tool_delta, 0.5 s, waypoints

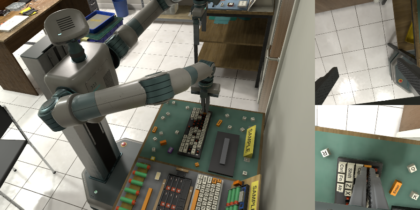R 124 928 870, 1 100 0, 94 0 -35, 5. L 142 704 1206, 0 100 0, -38 0 -93, 128. Base. Camera 972, -9 70 71, 99 13 0

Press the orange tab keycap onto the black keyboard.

R507474476501500495521 L502499500500500500500 B500500500
